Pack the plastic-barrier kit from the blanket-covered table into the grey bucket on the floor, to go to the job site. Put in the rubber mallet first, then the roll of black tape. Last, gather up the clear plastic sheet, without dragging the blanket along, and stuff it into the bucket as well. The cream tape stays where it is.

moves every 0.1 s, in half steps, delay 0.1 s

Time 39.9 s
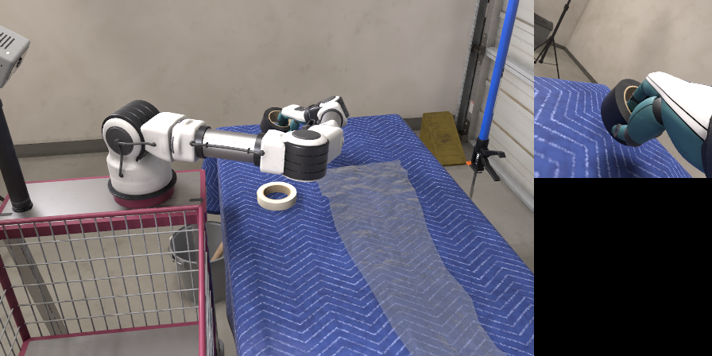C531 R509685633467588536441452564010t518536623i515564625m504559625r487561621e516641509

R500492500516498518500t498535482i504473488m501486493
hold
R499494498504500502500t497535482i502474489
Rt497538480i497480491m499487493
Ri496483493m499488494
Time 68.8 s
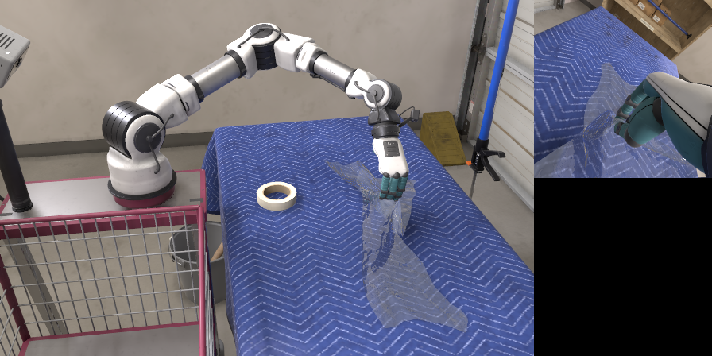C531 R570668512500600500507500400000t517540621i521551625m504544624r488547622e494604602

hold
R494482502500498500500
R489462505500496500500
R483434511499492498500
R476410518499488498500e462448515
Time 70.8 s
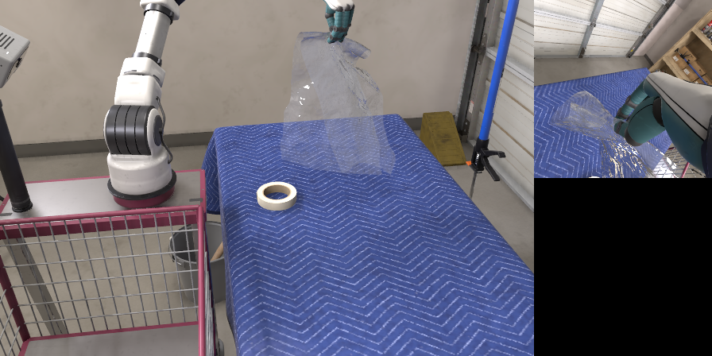C531 R538590577500600500567500426000t517541621i521551626m504544624r488547622e431564617

R377488586500474500500e358506507
R374496578500476500500e361514500
R368502577501476502500e361522493
R370506568501476502500e369528486
R370510568501476502500
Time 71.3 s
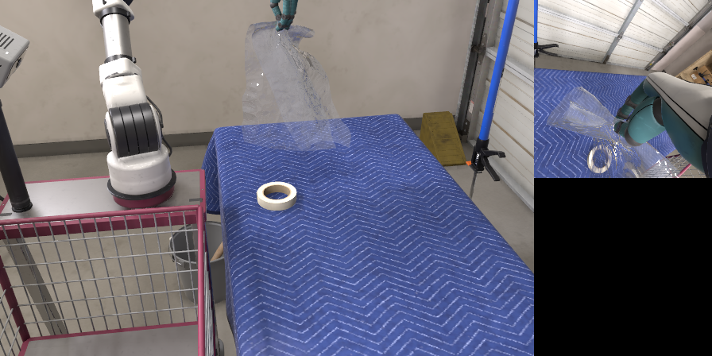C531 R501590602501600500584500446000t517541621i521551626m504544624r488547622e385568617

R367512568501478502500
R363512568501478502500
R362514567501476502500e384550461
R362516564498476501500
R367518563498478501500
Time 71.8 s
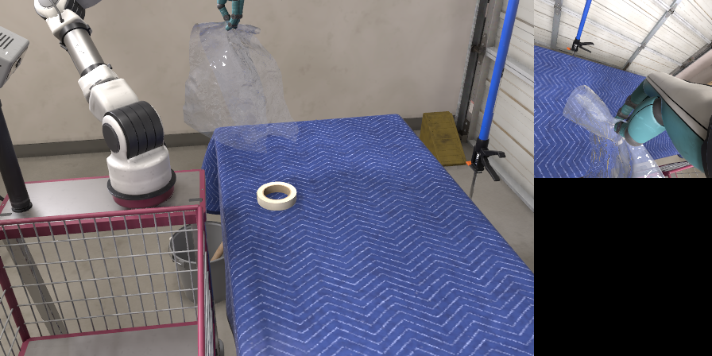C531 R469594619501600500593500463000t517541621i521551626m504544624r488547622e359577610

R366518566501476502500
R372518567501476502500
R376522567501476502500e436546453
R390536570501476502500e447548463
R406552571501476502500e457544471
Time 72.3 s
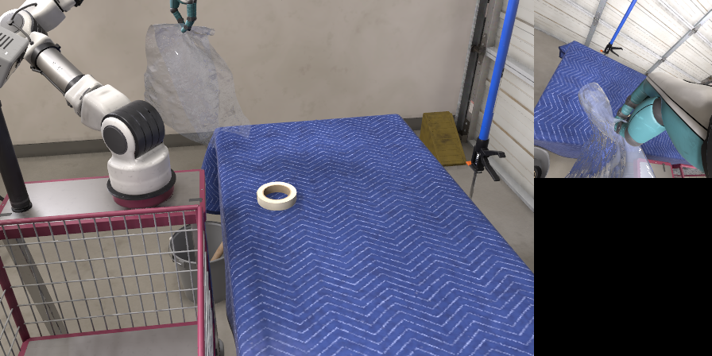C531 R432601639501600500599499487000t517541621i521551626m504544624r488547622e332594594

R433576570499476503500e468546480
R453598571501478502500e474550493
R472616571501478502500e481554503
R483622566501480502500e487556509
R489630567500480500500e491558515
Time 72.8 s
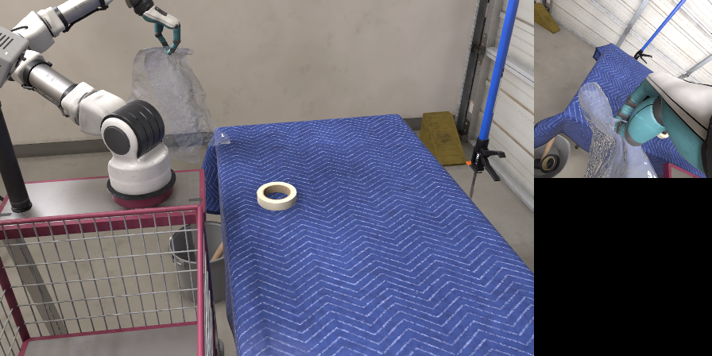C531 R420625657500600500600500506000t517542621i521551626m504544624r488547622e326604592

R490632569502480499500e495558518
R489634571503478501500e499560520
R490628569503478501500e503558522
R490630569503480501500e508560526
R491626566503480501500e510560527
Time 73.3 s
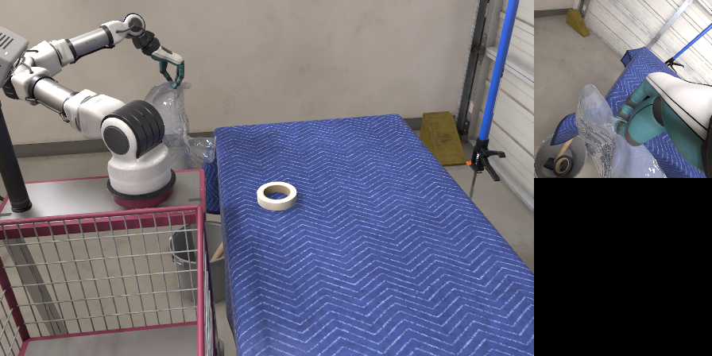C531 R416661675500600499597500525000t517542621i521551626m504544624r488547622e325620596

R493612559502482499500e512554526
R496592548502486499500e513546523
R496564534501490502500e512532518
R498542523501492502500
R501516509
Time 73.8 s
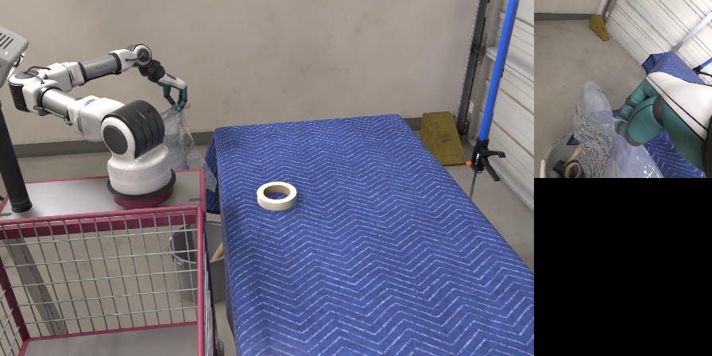C531 R414685688500600499593501537000t517542621i521551626m504544624r488547622e328633602

R502504503
hold
hold
hold
hold
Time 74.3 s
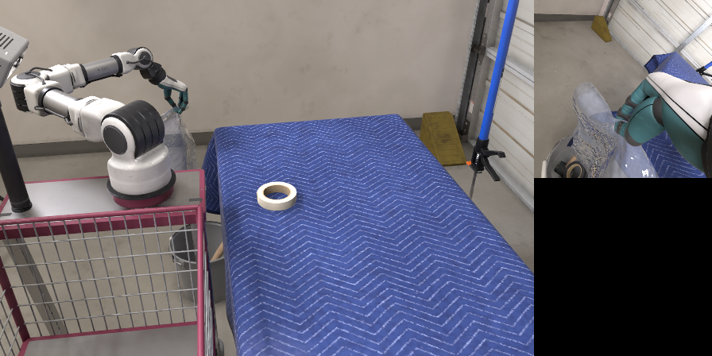C531 R414687690500600500593500538000t516542621i521551626m504544624r488547622e329634603

R501496497
hold
hold
hold
hold
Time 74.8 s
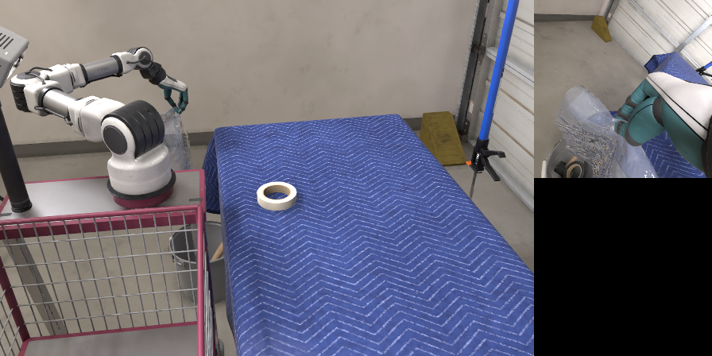C531 R414687689500600500593500538000t516542621i521551626m504544624r488547622e329634603

hold
hold
hold
hold
hold
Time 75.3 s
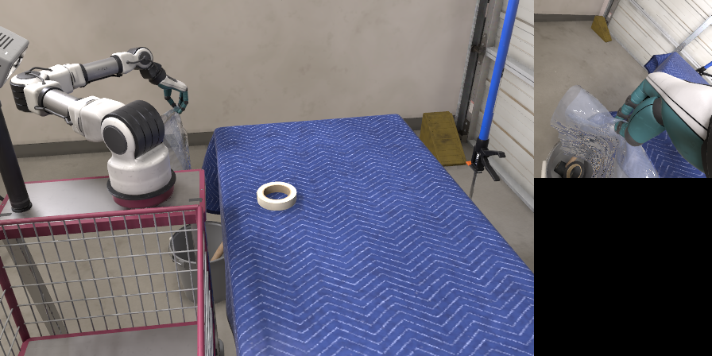C531 R414687689500600500593500538000t516542621i521551626m504544624r488547622e329634603

hold
hold
hold
hold
hold
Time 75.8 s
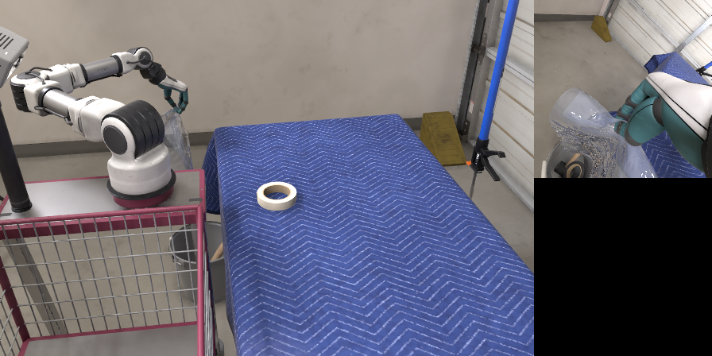C531 R414687689500600500593500538000t516542621i521551626m504544624r488547622e329634603

hold
hold
hold
hold
hold
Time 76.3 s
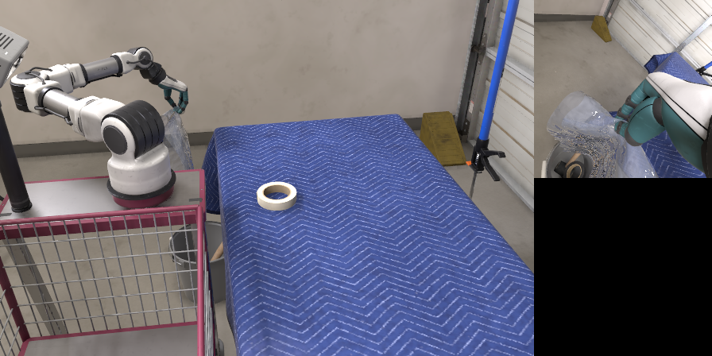C531 R414687689500600500593500538000t516542621i521551626m504544624r488547622e329634603

hold
hold
hold
hold
hold
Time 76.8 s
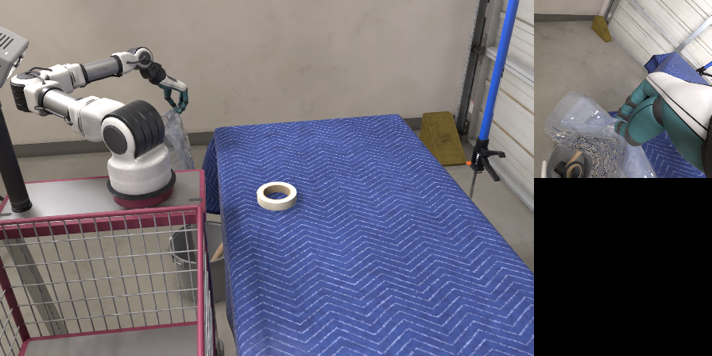C531 R414687689500600500593500538000t516542621i521551626m504544624r488547622e329634603

hold
hold
hold
hold
hold
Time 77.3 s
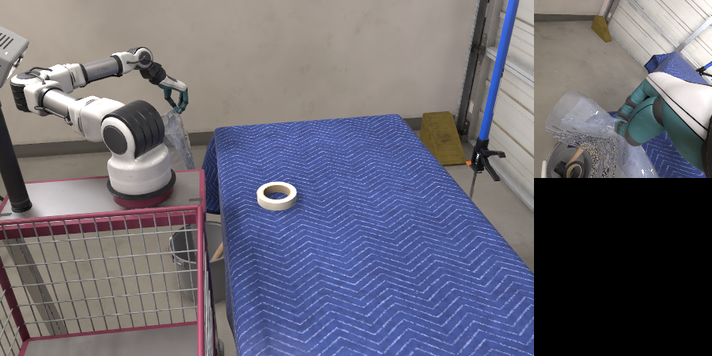C531 R414687689500600500593500538000t516542621i521551626m504544624r488547622e329634603

hold
hold
hold
hold
hold
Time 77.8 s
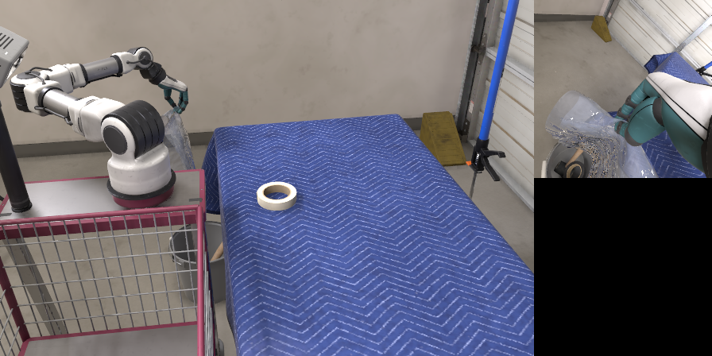C531 R414687689500600500593500538000t516542621i521551626m504544624r488547622e329634603

hold
hold
hold
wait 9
R501502497500494500500
R503510498500486500500
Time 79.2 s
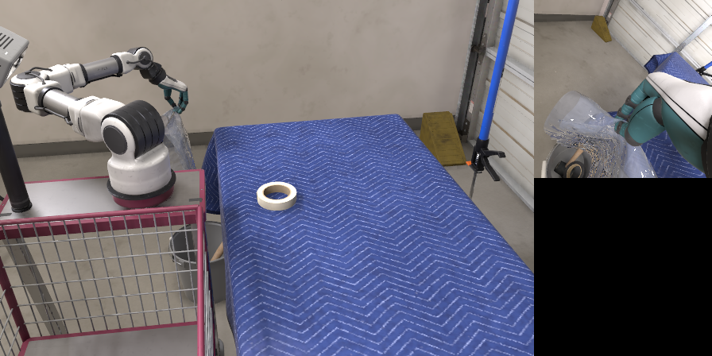C531 R414687689500600500592500538000t516542621i522551626m504544624r488547622e328634603

R505522497502476499500
R507534496502466499500e500492500
R507544496500456500500e504488507
R508550497500450500500e512490514
R509552496501448502500e515504519
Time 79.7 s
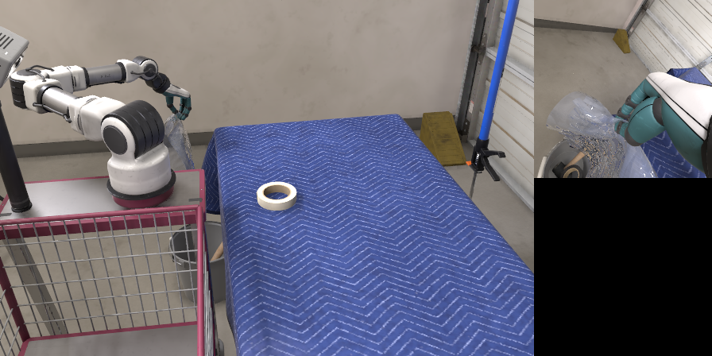C531 R416695689500600499580500560000t516542621i521551626m504544624r488547622e329631603

R509554496501446502500e517528522
R511552498500446500500e519550526
R511552498502448499500e524566525
R509554496503454501500e524568522
R509558496501460502500e527568523
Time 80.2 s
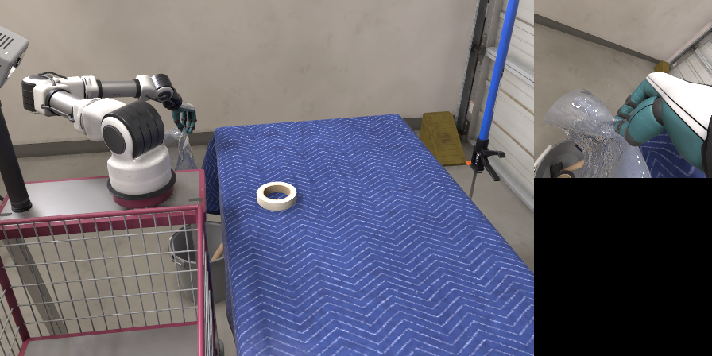C531 R418710689500600499543500590000t516542621i522551626m504544624r488547622e333640608

R509558496500470500500e526562519
R509560496500478500500e523558514
R508562497500488500500e519554507
R506564498500494500500e517548503
R505566497500496500500e515522509
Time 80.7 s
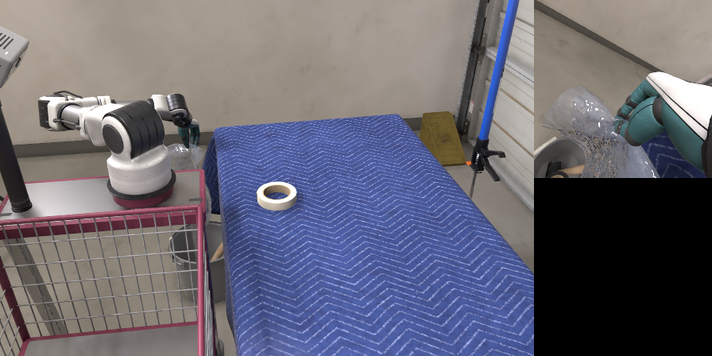C531 R421726688501600500519500598000t516542621i522551626m504544624r488547622e339656612

R504568495501498497500e513518508
R508564487499500496500e509520503
R514556477498500494500e510512505
R524544463500500493500e507516500
R527534454501500494500e503526493
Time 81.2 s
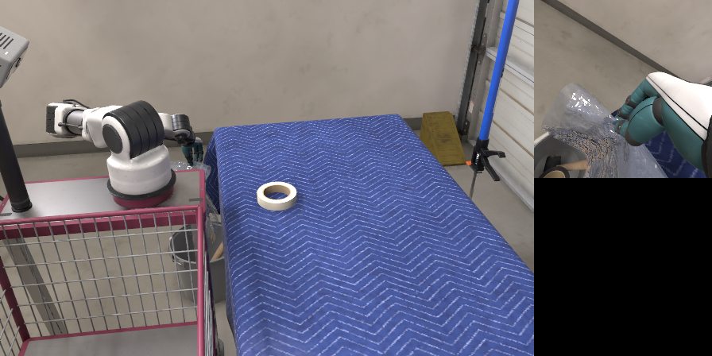C531 R423744686503600499517501598000t516542621i522551626m504544624r488547622e342661613

R529534450499500496500e507516500
R526538456499500496500e510514505
R521550467e516520506
R513564480499500498500e522520512
R505574492e525528510
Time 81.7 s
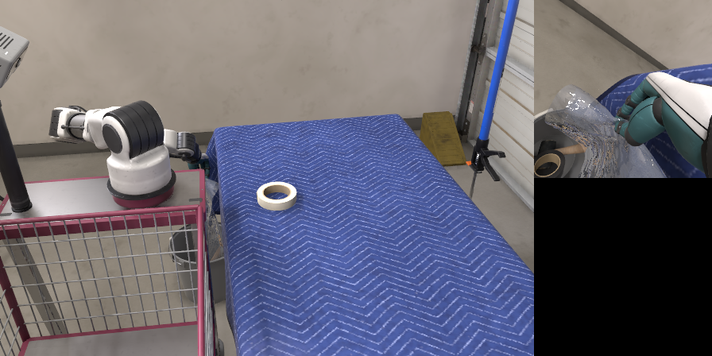C531 R430756675507600499517500598000t516542621i521551626m504544624r488547622e344666614

R499584498499500503500e530530514
R499586503499500503500e535528517
R499586506e532548501
R498588504497500502500i497476487e527566487
R498586501494500502500e533558493
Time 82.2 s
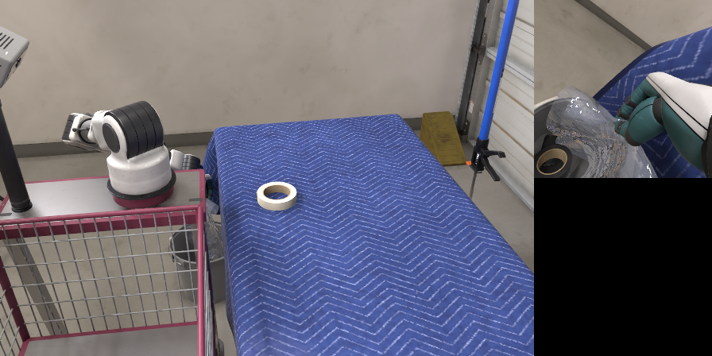C531 R430781675506600497517502598000t516542621i521551626m504544624r488547622e354679615

R499588503492500503500e550526522
R498588504492500503500e566502545
R499588506489500502500e570506541
R498584504489500502500e571514532
R497580499488500503500e570520526
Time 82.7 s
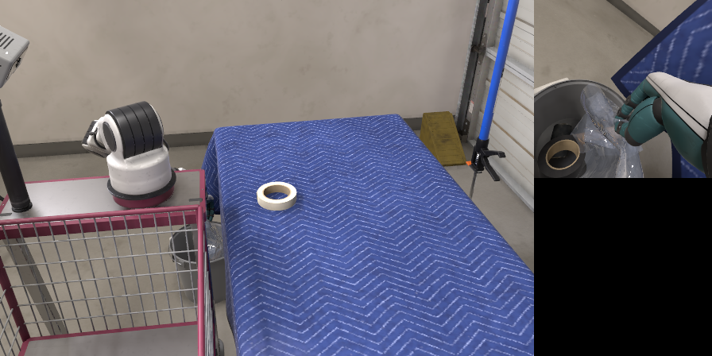C531 R430803676504599490517509598000t516542621i522551626m504544624r488547622e366683622

R493576497488500503500e566526517
R492572491486500504500e563528509
R491566487484500505500
R488564486482500505500
R487560484483500504500
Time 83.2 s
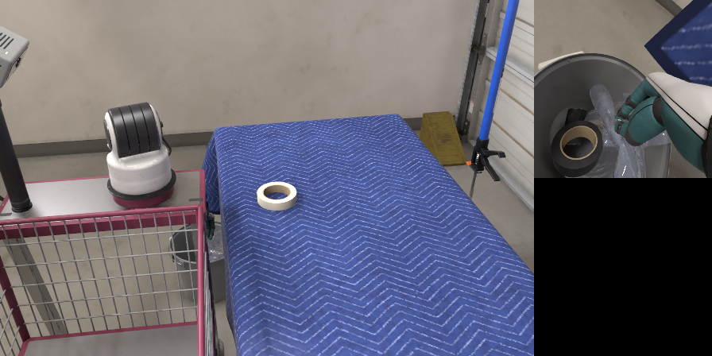C531 R428827673500597475517525595000t516542621i522551626m504544624r488547622e388690627

R489552483484500505500
R489544483486500504500e598512510
R492530488491500504500e595506510
R496516498e577504505
R498504501498500501500e543502500
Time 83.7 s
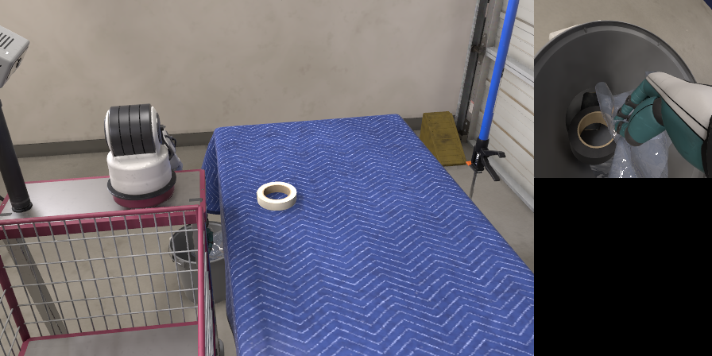C531 R425839669497593464516536592000t516542621i522551626m504544624r488547622e407693628

Re516500499
hold
hold
hold
hold
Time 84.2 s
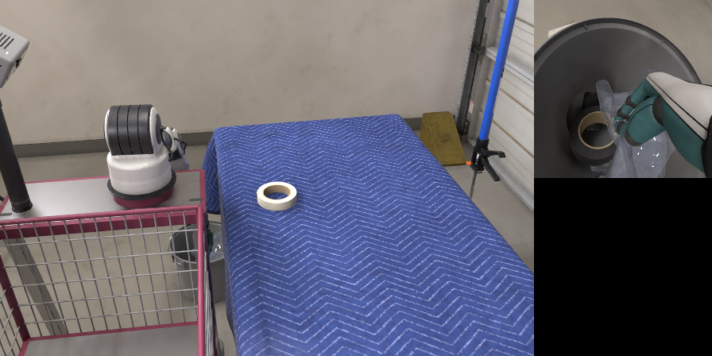C531 R425840670496593463516537592000t516542621i522551626m504544624r488547622e412693628

hold
hold
hold
hold
hold
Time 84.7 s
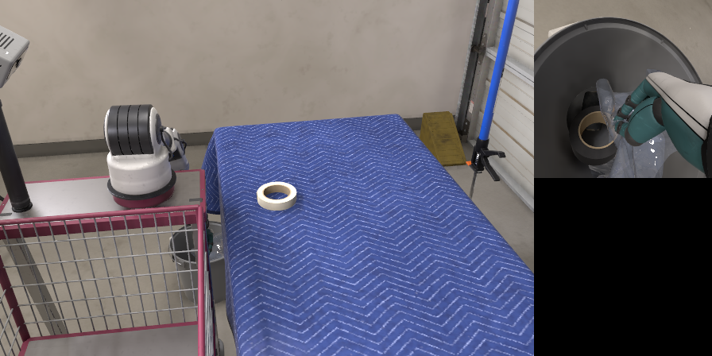C531 R425840670496593463516537592000t516542621i522551626m504544624r488547622e412693628

hold
hold
hold
hold
hold
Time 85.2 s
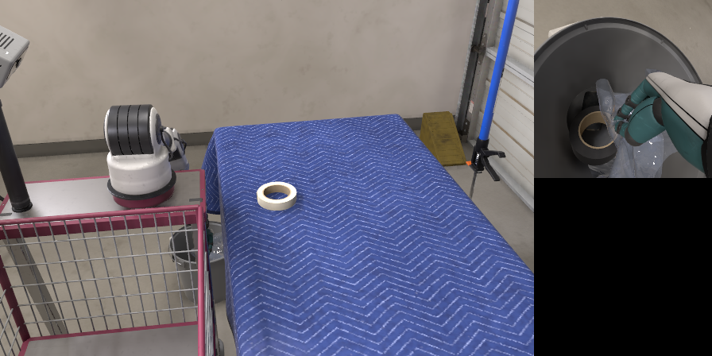C531 R425840670496593463516537592000t516542621i522551626m504544624r488547622e412693628

hold
hold
hold
hold
hold
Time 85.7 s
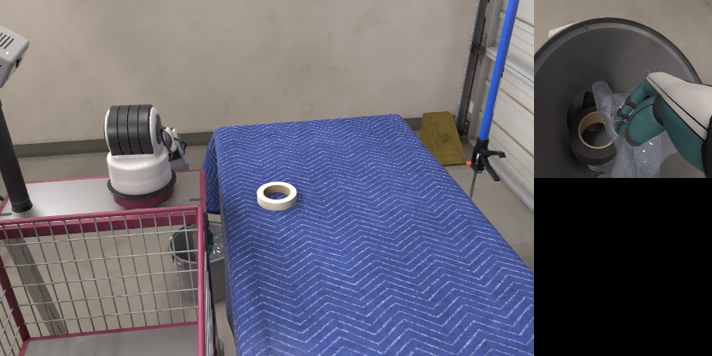C531 R425840670496593463516537592000t516542621i522551626m504544624r488547622e412693628

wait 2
Rt504528484i497477488m502491494r500501500
Rt502516492i498488494m501501498r499508501
Rt500494501i499511501m500515501r499521502
Rt499479503i500519500m500524501r499523501
Rt499474504i500520500m500527501r501519499
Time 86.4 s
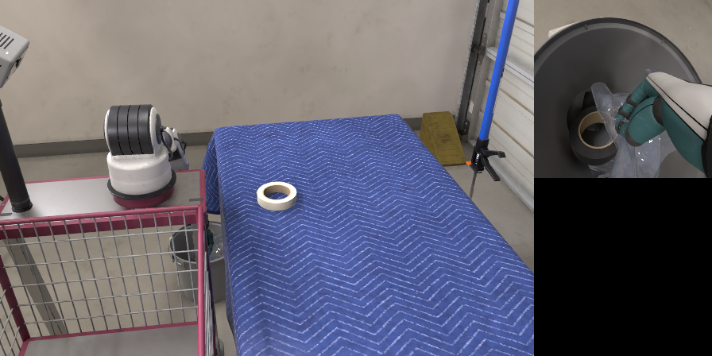C531 R425840670496593463516537592000t516541621i521557626m504553624r487561623e412693628

Rt499482502i500515499m500516500r501509498
Ri500506499m500507500r501504499
Rt500499500
Rr500501500
hold
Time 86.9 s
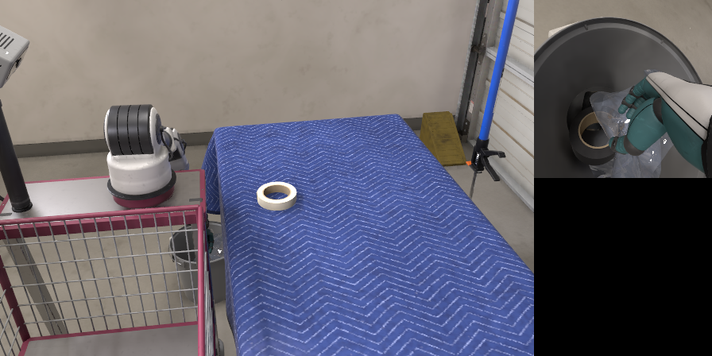C531 R425840670496593463516537592040t515519624i521574625m504574625r488574622e412693628

hold
hold
hold
hold
hold
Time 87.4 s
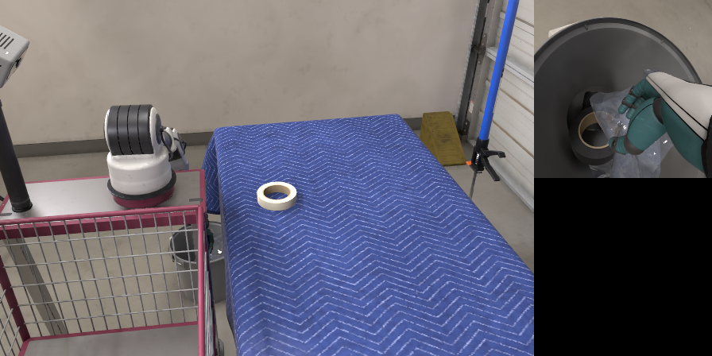C531 R425840670496593463516537592040t515519624i521574625m504574625r488575622e412693628

hold
hold
hold
R498490497
R498480497
R498464497503500501500
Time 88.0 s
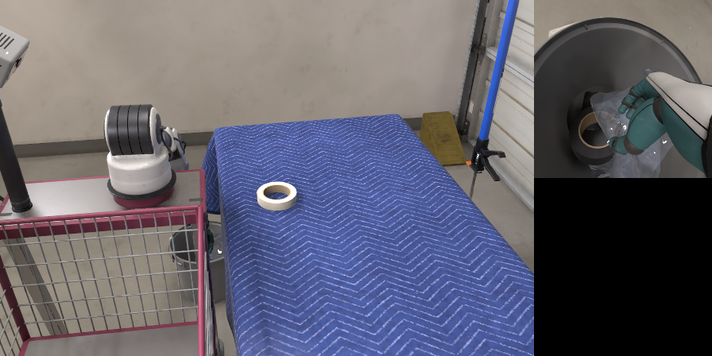C531 R425839670496593463516537591040t515519624i521574625m504574625r488575622e411693629

R496450498504500499500
R496436501504500499500
R494426499506500501500
R493416500506500501500
R492412498507502500500e438432514
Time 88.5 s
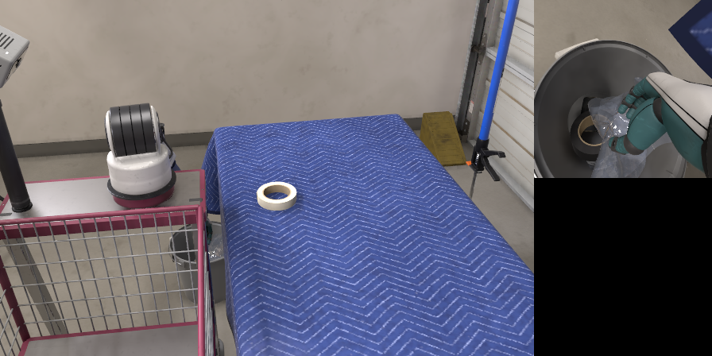C531 R424826670495594467516534593040t515519624i521574625m504574625r488575622e393683632

R488408496
R481402496504500499500
R475394498506500498500
R469386496507500500500
R466386496506500498500e443406497
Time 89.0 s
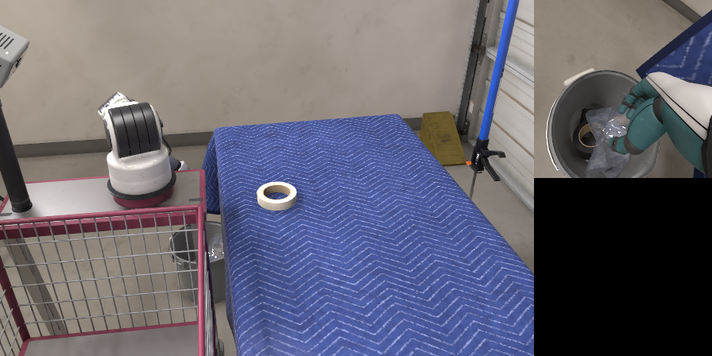C531 R419798670496596474517527595040t515519624i521574625m504574625r488575622e371659634

R462386496504500499500
R466402496504500499500
R472418497
R482444498502500499500
R487464499
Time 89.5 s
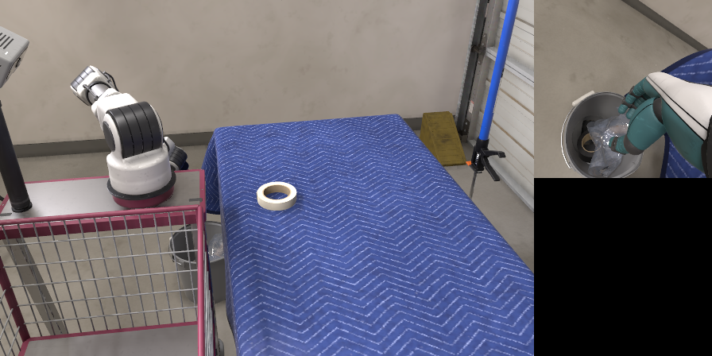C531 R412774669496598479517522596040t515519624i521574625m504574625r488575622e361640631

R493480497
hold
hold
hold
hold
R497490499501498497500t500494500i500507500m500507500r500507500
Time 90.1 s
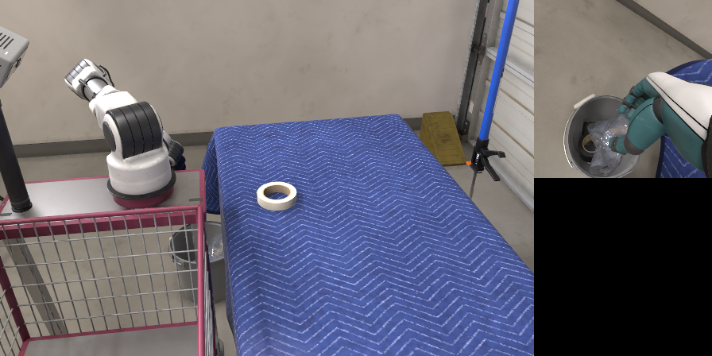C531 R410769669496598479517522596040t515519624i521574625m504574625r488575622e359636630

R497480499500498493500t500482500i500518500m500519500r500517500
R494468499500498488500t500472500i500529500m500529500r500524501
R492456498497496485500t500476499i500524499m500525500r500525500e475462483
R489446498497496481500t500485498e470452476
R490440499496496479500
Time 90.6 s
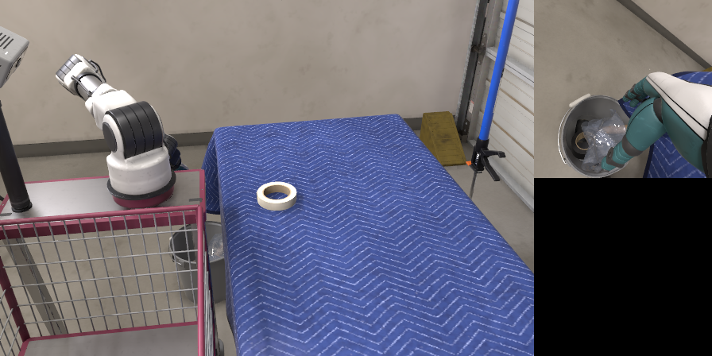C531 R409761669508597478517521596096t515489623i521606624m504606626r487605622e352629626

R489444498496496479500
R490450499497496481500
R493464497497496485500
R494476499499498491500
R499488498
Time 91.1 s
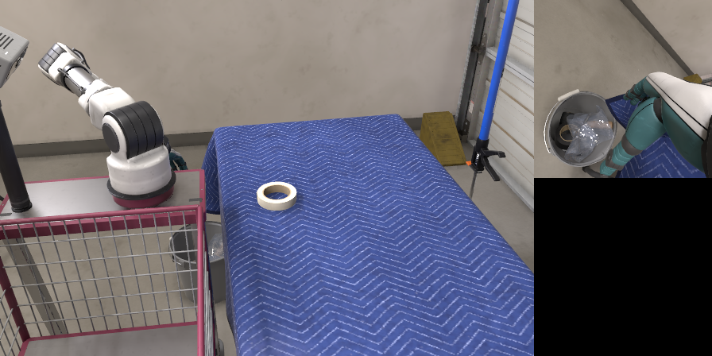C531 R408750669523594476517521596096t515487623i521606624m504607625r487607622e346620620

R500494500499500498500
hold
hold
hold
R499496498
